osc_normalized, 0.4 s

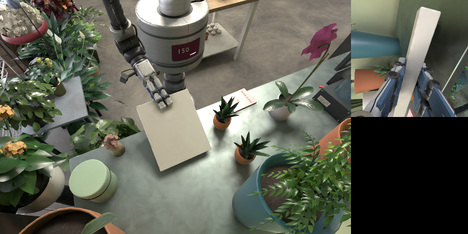R 425 -219 1018, 88 17 -44, -44 0 -90, 21. Camera 804 -331 1534, -50 20 -84, 41 91 -2

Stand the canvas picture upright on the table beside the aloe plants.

[0.232, 0.001, 0.296, 0.009, 0.445, 0.001, 0.76]
